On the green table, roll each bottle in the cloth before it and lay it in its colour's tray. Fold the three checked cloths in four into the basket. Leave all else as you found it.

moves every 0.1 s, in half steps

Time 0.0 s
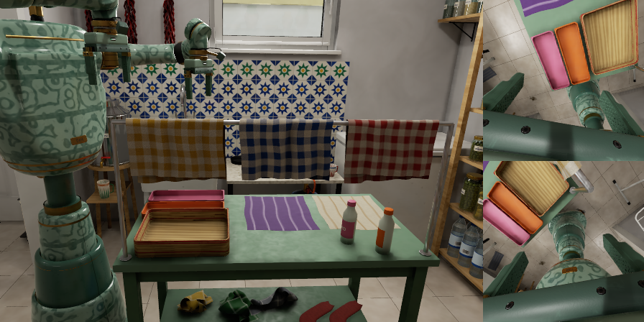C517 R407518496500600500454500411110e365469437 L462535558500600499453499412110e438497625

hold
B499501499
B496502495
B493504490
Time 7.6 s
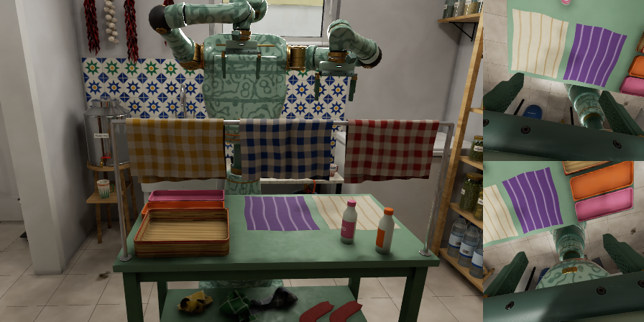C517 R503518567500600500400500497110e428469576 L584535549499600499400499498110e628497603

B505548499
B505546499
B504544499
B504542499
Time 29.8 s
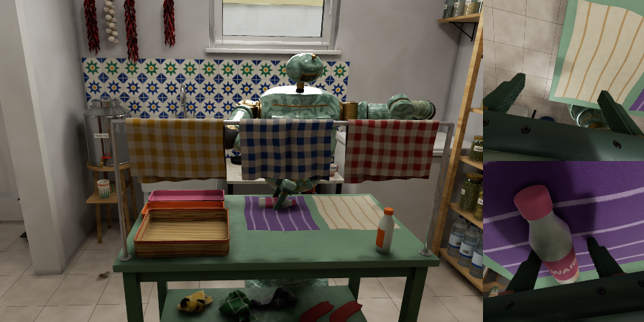C517 R536642562458591498505500400066e489573567 L646597562499600499400499499104e697553613

R508464501 L453512512500528500500
R508460501 L449514514500528500494
R508460503 L445514516500528500500
R508462503 L439516517500528500494
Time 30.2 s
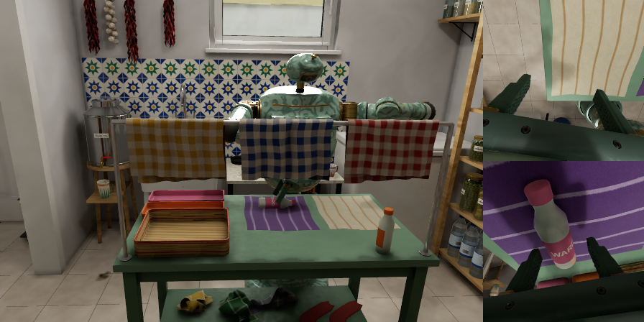C517 R537635562458591498506500400066e490566566 L636599565500600499402500518092e694554607

R506470500 L435516517500528500500
R504480500500500498495 L430518519500528500494
R500490504501500492500 L428520521500528502500
R493498510501502484495 L426520520500526502494
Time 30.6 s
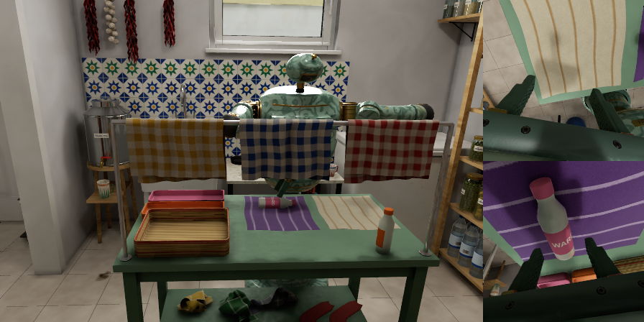C517 R539629563460592498506500400061e489562566 L619604569500600499409500541080e686555597

R487502519501500482500 L424520520500526500500
R480502527501500482495 L424522520500528500494
R476502530501500482500e436528525 L426524520500528500500
R473502534502500480495 L428522521500528500494
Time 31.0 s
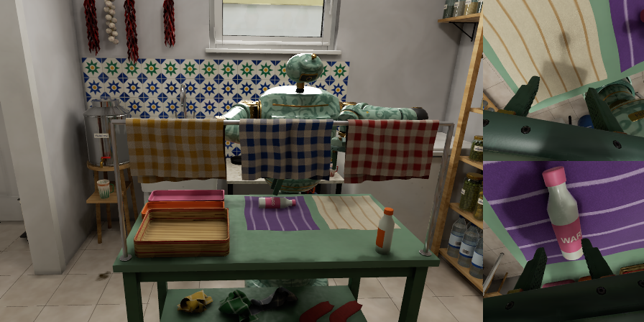C517 R535629567472596498505500400051e477567570 L604609573500600500418500557068e674557585

R471502538502500480500 L428522521500528502500e439526459
R471502538501500482495 L432524519500528502494e439530463
R473502536501500482500 L437524517500528500500e438526467
R475504532501500482495 L441524516500528500494
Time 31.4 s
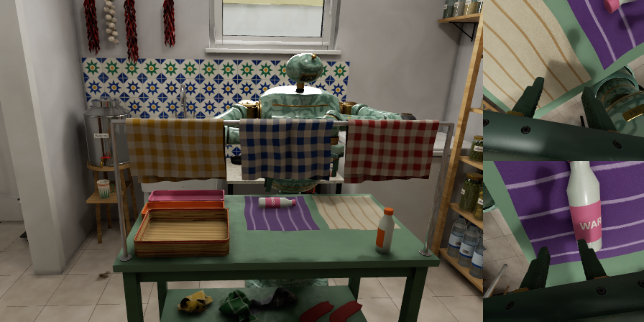C517 R528630576488599499506500400041e462572579 L587615578500600500434500575056e660562577

R480502529501500482500 L447524516500528500500
R484502525501500484495 L451526516500526502497
R489504517501500490500 L455526515500524502500
R493508514 L459530513500522500496
